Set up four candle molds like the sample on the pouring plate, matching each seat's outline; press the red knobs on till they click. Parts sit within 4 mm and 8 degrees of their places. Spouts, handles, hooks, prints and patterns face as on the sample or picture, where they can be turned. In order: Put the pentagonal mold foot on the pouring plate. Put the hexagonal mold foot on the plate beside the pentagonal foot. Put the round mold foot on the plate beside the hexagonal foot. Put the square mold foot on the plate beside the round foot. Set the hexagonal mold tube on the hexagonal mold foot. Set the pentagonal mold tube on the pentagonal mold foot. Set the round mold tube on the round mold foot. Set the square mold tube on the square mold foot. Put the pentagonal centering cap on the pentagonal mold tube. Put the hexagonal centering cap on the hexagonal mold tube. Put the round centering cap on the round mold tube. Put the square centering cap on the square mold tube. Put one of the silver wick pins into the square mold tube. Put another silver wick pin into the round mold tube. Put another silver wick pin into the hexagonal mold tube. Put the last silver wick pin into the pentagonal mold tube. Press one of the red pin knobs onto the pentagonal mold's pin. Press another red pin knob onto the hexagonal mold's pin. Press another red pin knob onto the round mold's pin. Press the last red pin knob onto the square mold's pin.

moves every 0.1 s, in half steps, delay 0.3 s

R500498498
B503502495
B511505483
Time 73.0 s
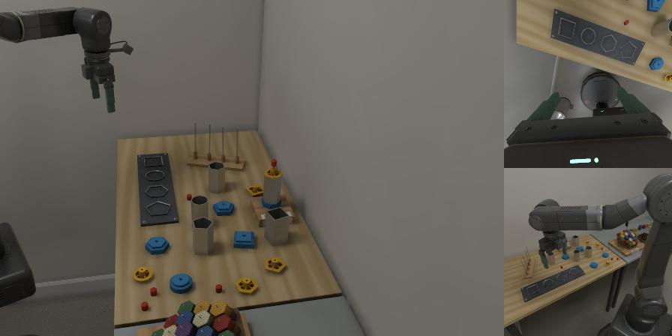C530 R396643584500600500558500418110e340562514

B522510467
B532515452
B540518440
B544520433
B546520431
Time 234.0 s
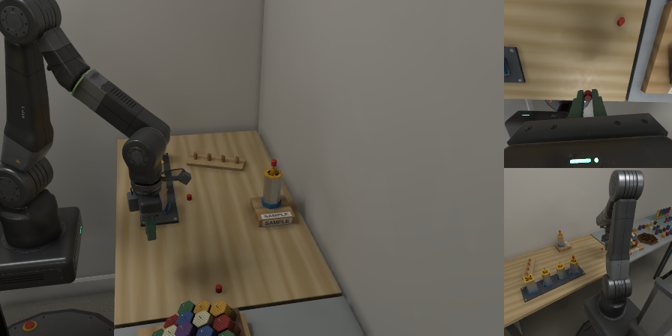C530 R446681490500600500534500406015e380562517

R484474607
R483478609
R483482609
R483484609
R483486609
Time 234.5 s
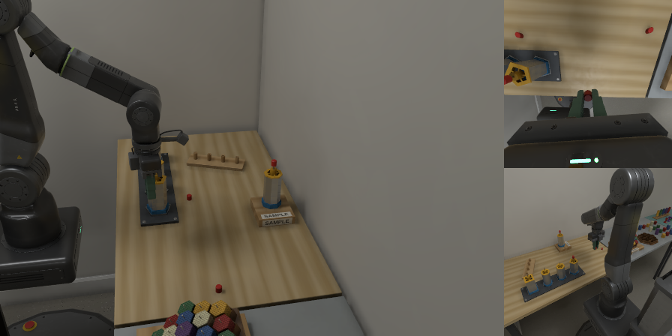C530 R441672518500600499534499406015e365560522

R483488609
R483488609
R483488611
R483490611
R484496607
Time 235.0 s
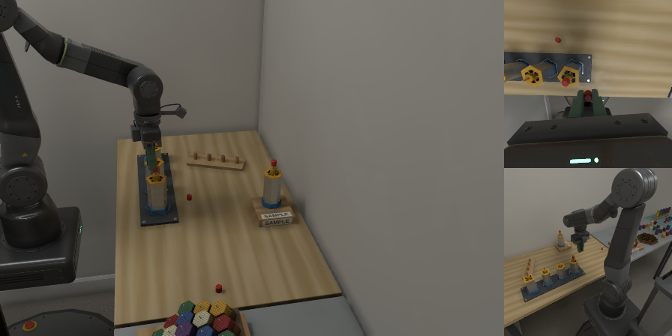C530 R436668546500600499534499406015e362560523

R486500597
R489506579
R493516556
R496520532
R499518514
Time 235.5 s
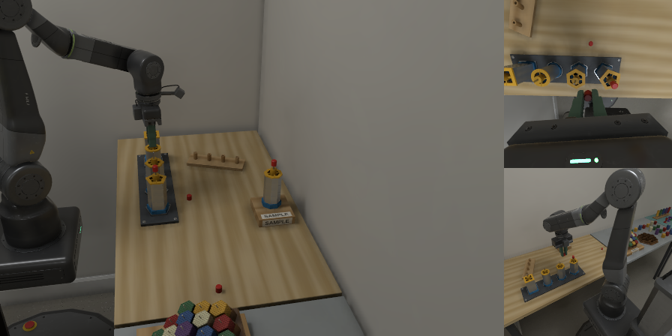C530 R432667573500600500534500406015e366561529

R500512502
R500506498
hold
hold
hold
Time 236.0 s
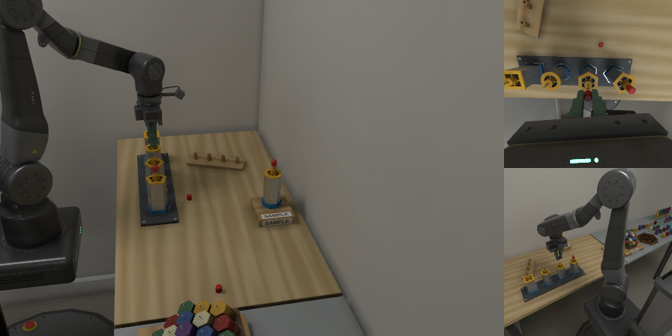C530 R432670577500600500534500406015e368561533

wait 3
R498504500
R498516498
R500526498
R500530498
R500528500
R500526500
R500522498
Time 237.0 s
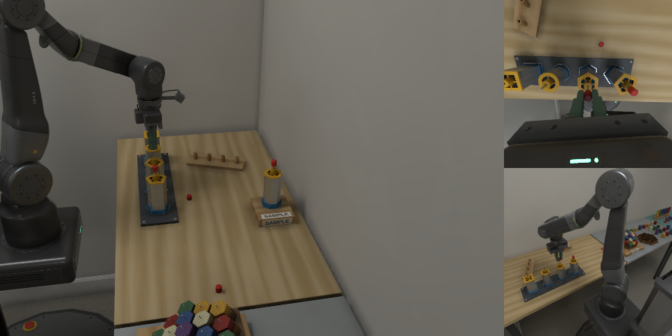C530 R432675577500600500534500406015e370562535

R498518498
R498520498
hold
R500514498498502502510
R500504498
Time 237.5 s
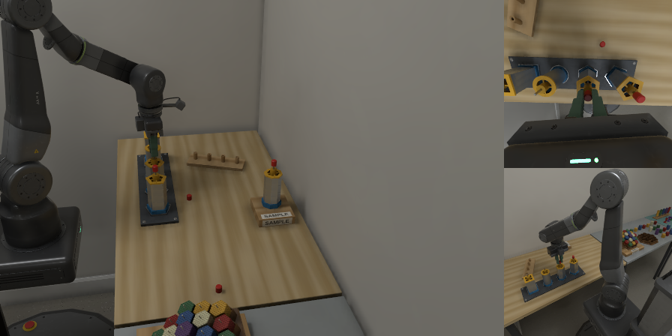C530 R432679577500600501534500406015e372562537

R498498498500500500500
R498496498
hold
hold
hold
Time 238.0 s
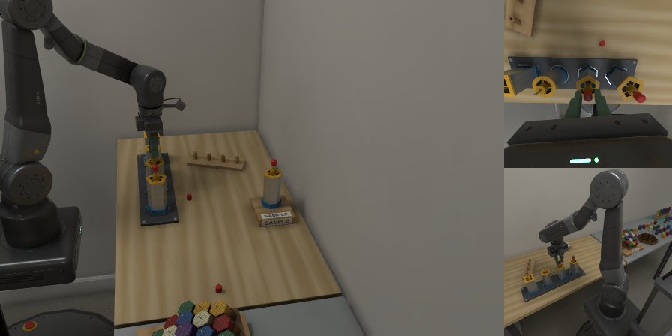C530 R432679577500600500533500406025e372562536

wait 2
R500494500500500500504
R500480500
R502466494
R507452482
R516452467
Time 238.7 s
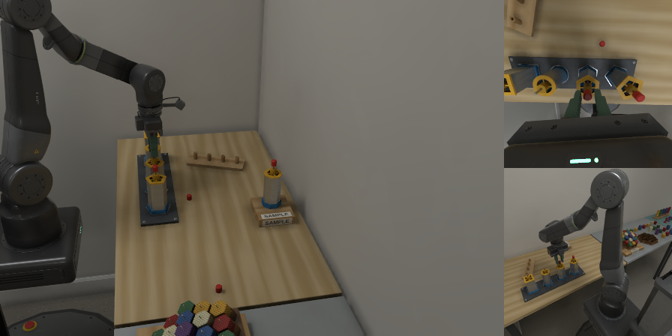C530 R432678577500600500533500406025e371562536

R529464444
R541484422
R547500411
R550514405
R552522403
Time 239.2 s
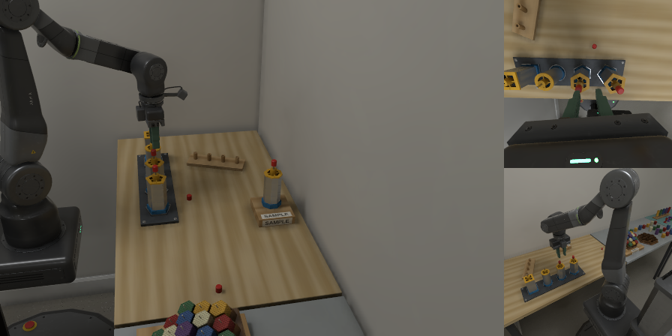C530 R437667568500600501533501406029e368561529

R552528403
R550532405
R550534405
R550536405
R550538407
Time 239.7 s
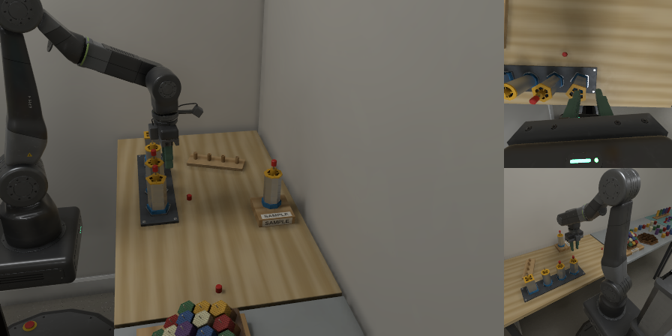C530 R450672543500600501533501406029e376562528

R550538407
R548538407
R548538407
R548538407
R550540407
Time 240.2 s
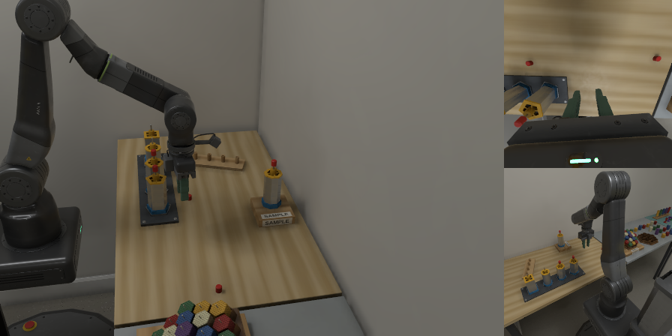C530 R464682518500600501533501406029e393566524

R550540409
R547542411
R545542413
R543544416
R536544426
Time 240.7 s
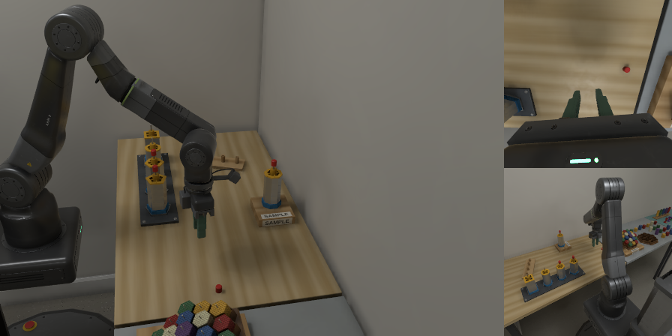C530 R477692493500600501533501406029e412575514

R527542446
R516536467
R507528486
R500518498
hold
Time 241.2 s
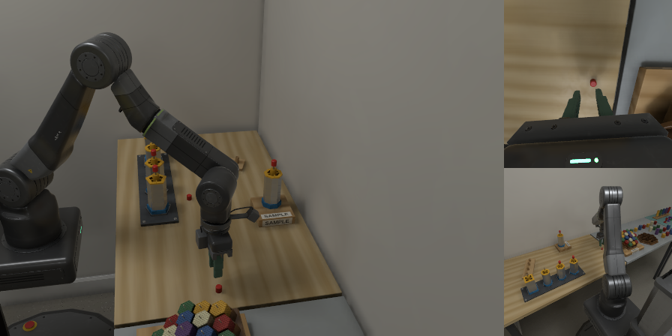C530 R487704474500600501533501406029e425585505

hold
hold
R498504502
R500518504
R502528504
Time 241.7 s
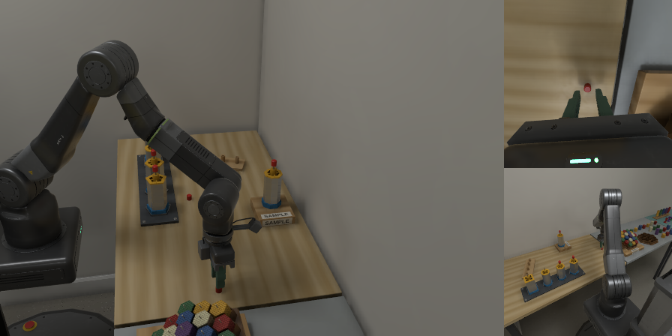C530 R488707473500600500533500406029e426586504

R500532502
R498526502498500500471
R498516502
R498506502500500500500
hold
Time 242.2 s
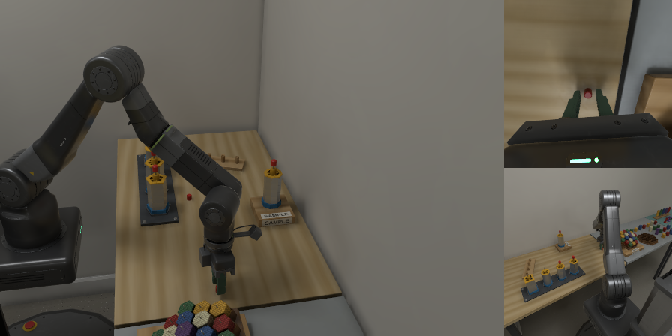C530 R488714473500600500533500406029e430590504

hold
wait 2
R498492502
R498478502
R496458508
R491434519
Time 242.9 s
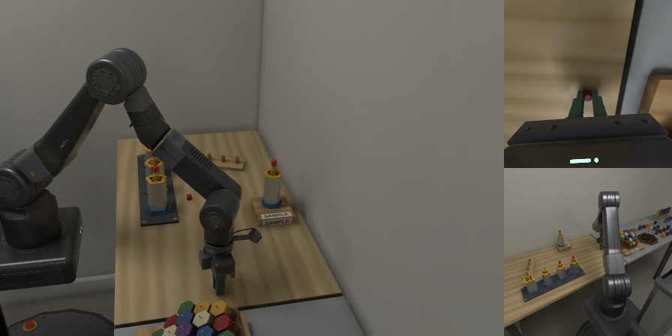C530 R488715474500600500533500406015e430590504

R482420535
R473418552
R466426568
R461436580
R457446588
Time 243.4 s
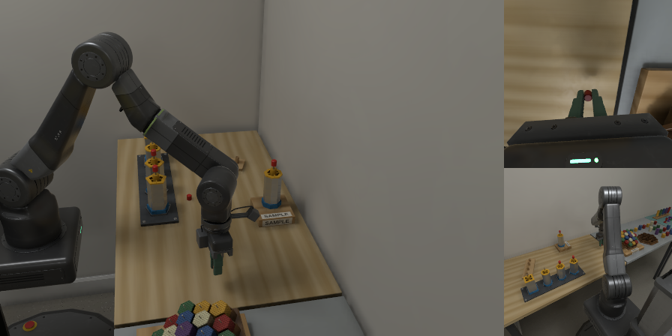C530 R485698480500600500533500406015e419580509

R454454593
R452460595
R450466597
R450472597
R452476597
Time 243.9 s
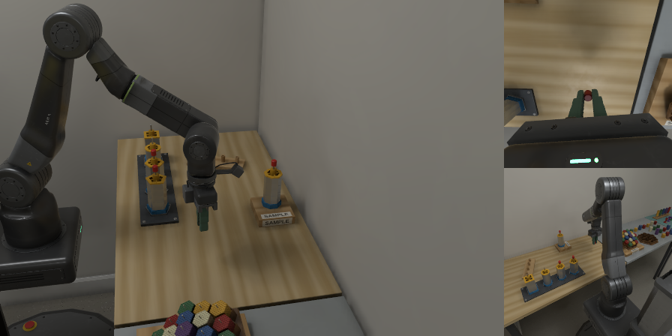C530 R474684504500600499533499406015e402570521

R452478599
R452478599
R452478599
R450478599
R450480599
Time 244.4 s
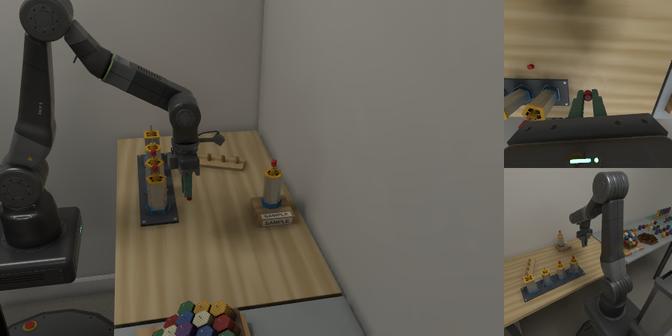C530 R461678530500600499533499406015e386564528

R452480599
R454478599
R452478599
R452480599
R452482599
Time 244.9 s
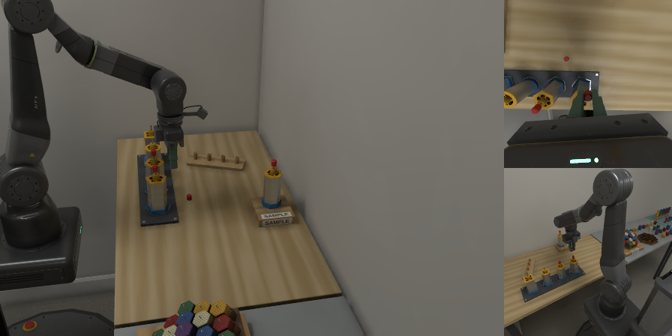C530 R448672557500600499533499406015e375562532

R454482599
R454484601
R454488597
R459494588
R466502574
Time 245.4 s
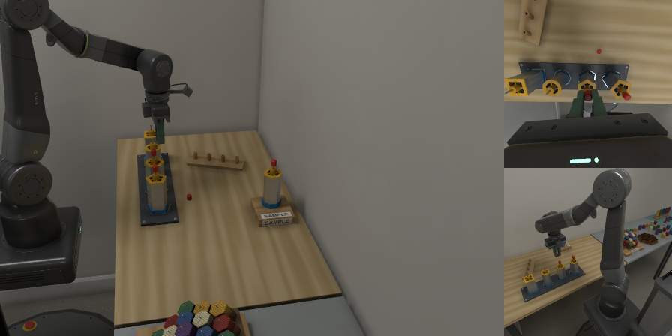C530 R435668583500600499533499406015e371562536

R475512551
R486516529
R495516512
R500512502
R500506498
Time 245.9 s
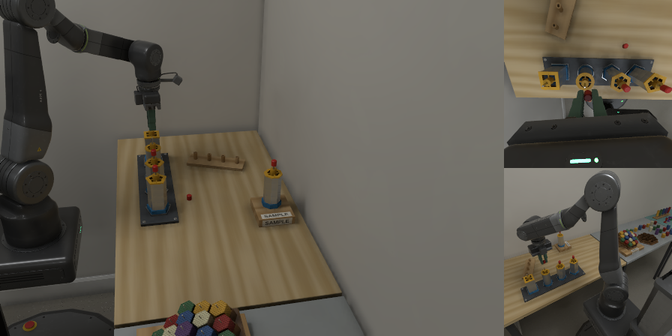C530 R427669600500600499533500406015e371563543

hold
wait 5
R500504498
R498514498
R498524498
R500528498
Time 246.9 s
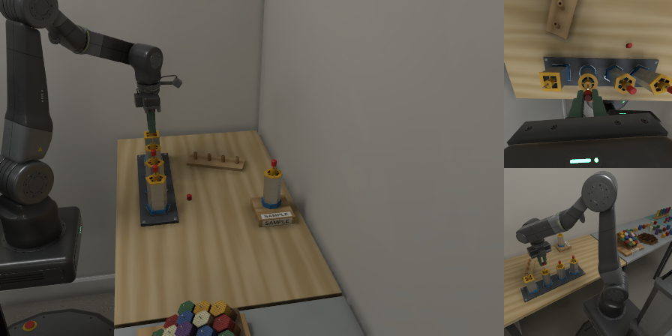C530 R426671601500600500533500406015e372564544

R500530498
R500528498
R498522498
R498516498
R498520498
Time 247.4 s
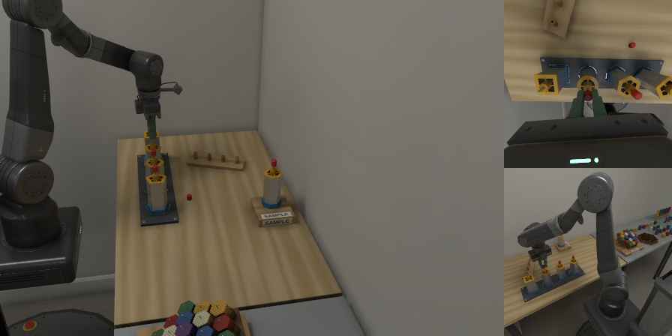C530 R426678601499600500533500406015e374565548

hold
R500516498500500502510
R500504498
R498498498
R498496498
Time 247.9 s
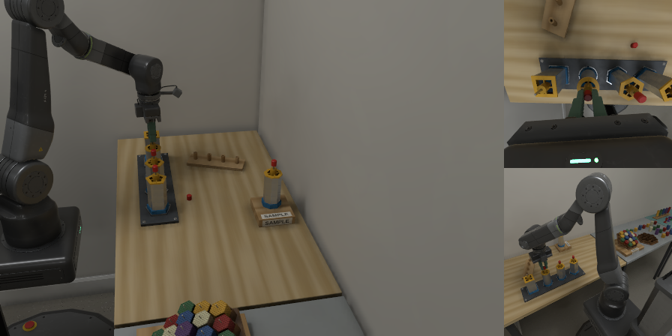C530 R426679601500600500533500406015e375565548

hold
hold
hold
hold
hold
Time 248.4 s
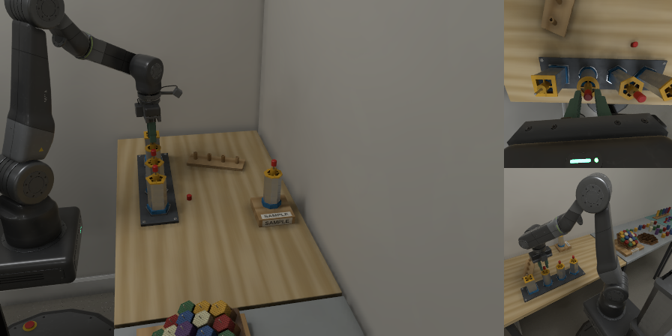C530 R426679601499600500533500406025e374565548

R500494498500500500504
R500482498
R502468496500498498500
R506458492500492498500
R513460487500484500500
R521474479500474502500
R530488474500468500500
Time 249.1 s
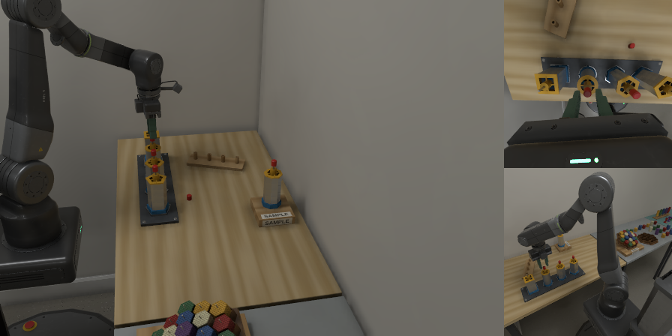C530 R427673600500600500536500407029e372564545

R532500470500466500500
R532508470500464500500
R532512470500462500500
R532516470500464500500
R530518468500464498500
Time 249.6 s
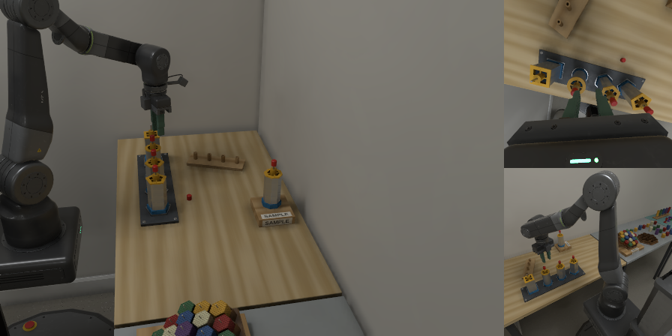C530 R434670594499600500561501421029e374564543

R532520470500464498500
R532522470498464500500
R532524470498464500500
R532526470500462500500
R530528470500462500500
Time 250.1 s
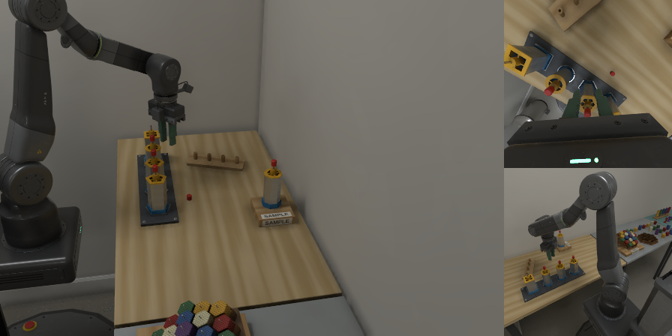C530 R443675586499600500584500446029e380565544

R532534470500464498500
R532540472500464498500
R532546472500464500500
R528556472500466500500
R526570473500470500500
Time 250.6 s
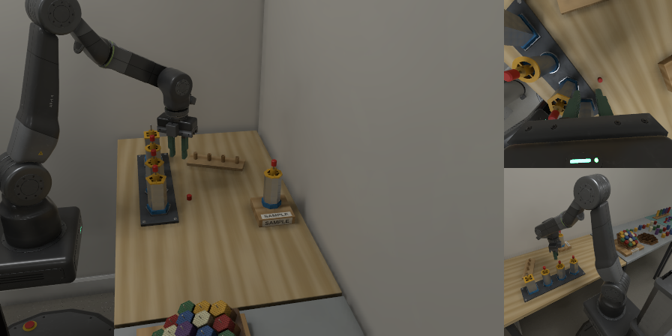C530 R452684578500600500597500477029e388567546

R519576479500476500500
R511568487500486500500
R504552494500494498500
R500534498
R498520498
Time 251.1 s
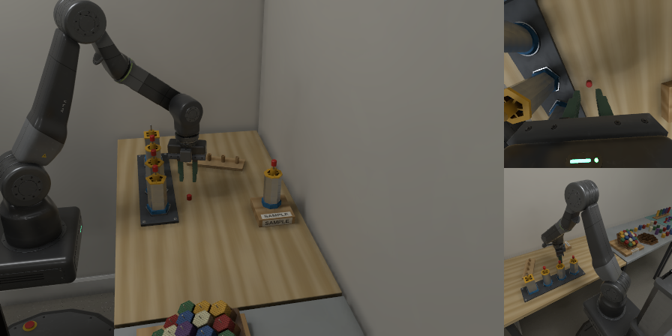C530 R458702573499600500600501501029e401574552

hold
hold
R498498500
hold
R498504500
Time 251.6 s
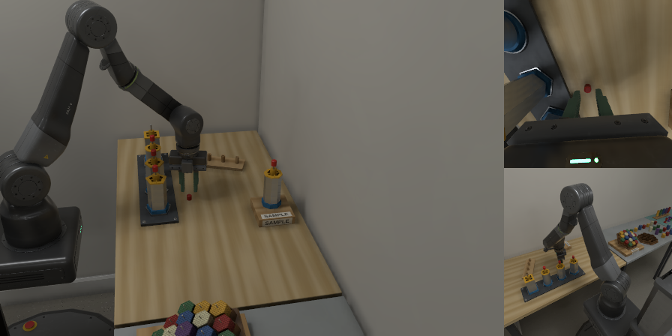C530 R458707572500600500600500502029e404576554

R498518500
R498528500
R498532500
R498528498500498500471
R498518498
hold
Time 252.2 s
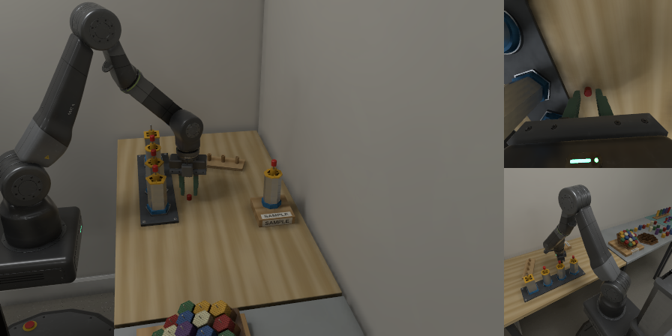C530 R458713573500600500600500502029e407579556

hold
hold
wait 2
R498494500
R498482500
R498462500
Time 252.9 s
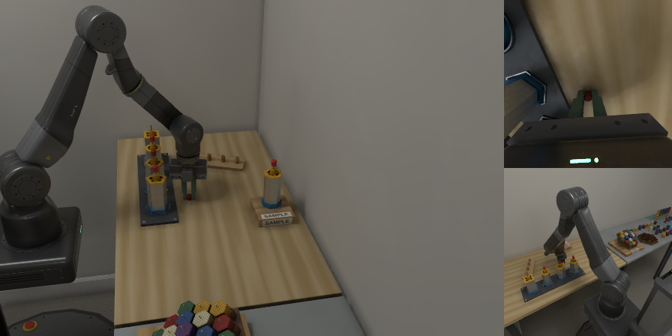C530 R458715573500600499600500503015e408580557

R496432504
R489412509
R485402519
R478404527
R472408538
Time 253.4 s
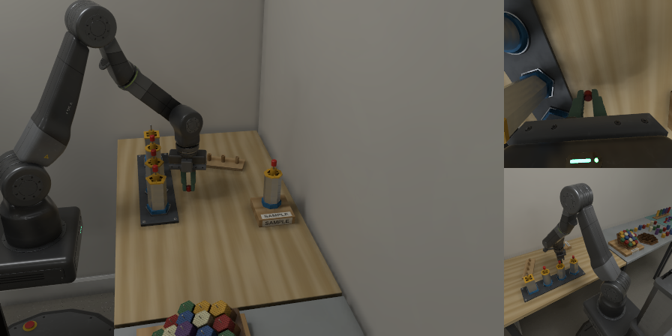C530 R457702574500600500600500503015e400574552

R463416550
R454426561
R448440567
R446452573
R443462579
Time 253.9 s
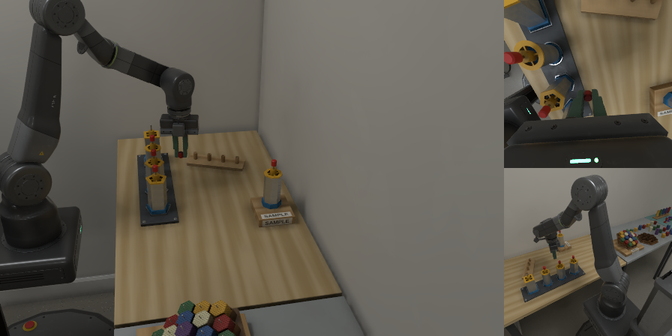C530 R449679586500600499600500503015e384567547

R441468583
R441474583
R441478581
R443484577
R448492567
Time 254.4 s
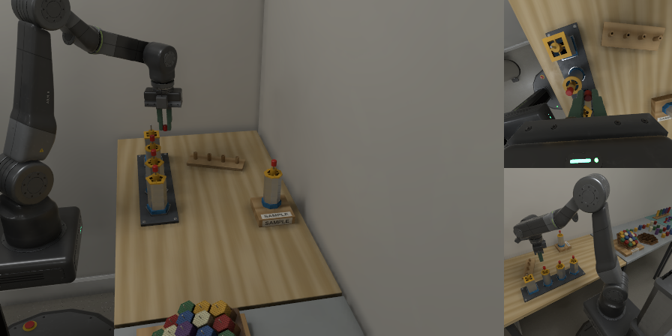C530 R434669607500600499600500503015e376566550

R459502554
R474512535
R485518517
R496516506
R498510500
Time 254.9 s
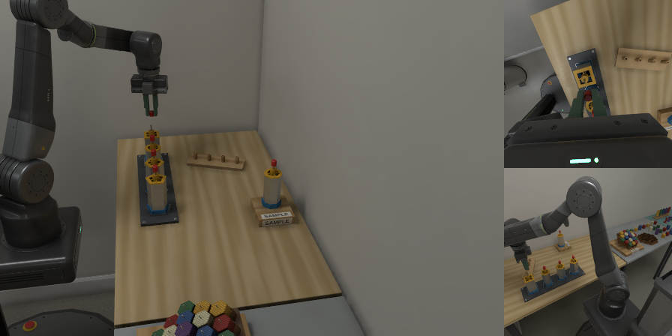C530 R422668624500600499600500503015e374567557

hold
hold
R500500498
hold
hold
hold
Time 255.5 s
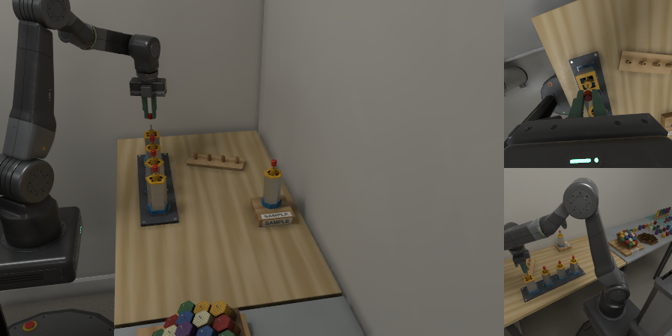C530 R421670625500600499600500503015e374568558

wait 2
R500502498
R498514498
R498524498
R498528500
R500528498
R500526498
